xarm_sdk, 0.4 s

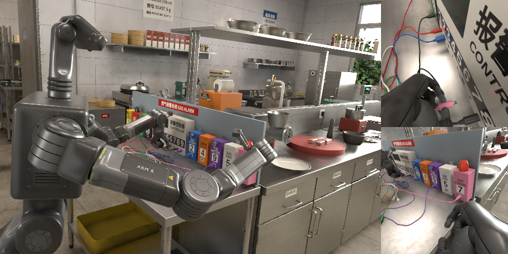R 576 14 132, -48 47 -74, 71 71 -1, 10, tips 18 29 106, 17 65 108, 7 43 74, -10 40 66, -21 40 59. L 516 646 39, 51 -17 -84, 37 -84 39, 1, tips 17 -35 106, 19 -57 108, 7 -45 62, -10 -43 56, -22 -42 51. Base. Camera 99 -905 526, 33 92 -21, 94 -32 6
right.set_servo_cartesian([576.0, 14.3, 132.5, -179.4, -41.9, 134.6])
right.set_gripper_position(88)
right.move_thumb(17.7, 29.1, 106.5)
right.move_index(17.5, 64.9, 107.9)
right.move_middle(6.7, 43.2, 73.8)
right.move_ring(-10.2, 40.2, 65.7)
right.move_little(-21.2, 39.5, 59.3)
left.set_servo_cartesian([516.1, 645.8, 39.4, 154.9, -21.7, 33.3])
left.set_gripper_position(8)
left.move_thumb(17.3, -34.7, 106.0)
left.move_index(19.4, -56.7, 107.7)
left.move_middle(6.6, -44.7, 62.5)
left.move_ring(-10.5, -43.0, 55.7)
left.move_little(-22.1, -41.8, 50.7)
base.move(0.0, 0.0, 0.0)

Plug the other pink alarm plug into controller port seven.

right.set_servo_cartesian([576.0, 14.3, 132.6, -179.5, -41.8, 134.6])
right.set_gripper_position(89)
right.move_thumb(16.8, 29.2, 106.5)
right.move_index(17.3, 65.0, 107.9)
right.move_middle(6.7, 43.2, 74.0)
right.move_ring(-10.3, 40.1, 65.7)
right.move_little(-20.9, 39.6, 59.4)
left.set_servo_cartesian([539.5, 654.7, 35.8, 155.4, -21.7, 34.0])
left.set_gripper_position(0)
left.move_thumb(18.4, -45.8, 100.5)
left.move_index(20.6, -46.0, 102.1)
left.move_middle(6.6, -44.4, 63.1)
left.move_ring(-10.7, -43.3, 55.6)
left.move_little(-21.5, -41.3, 51.3)
base.move(0.1, -0.2, 0.0)
